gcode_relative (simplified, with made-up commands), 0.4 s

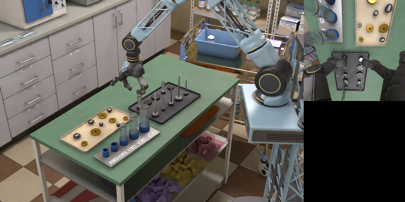R 690 -220 176, -1 0 -100, 80 -60 -1, 37, tips 0 -31 158, 30 125 157, 0 29 161, -30 125 157. Camera 464 1643 1300, 6 -84 -53, -100 -7 0

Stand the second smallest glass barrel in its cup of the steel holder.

G91 G1 X-10.5 Y-78.5 Z-23.3 A0.1 B-0.2 C0.0 S37.7
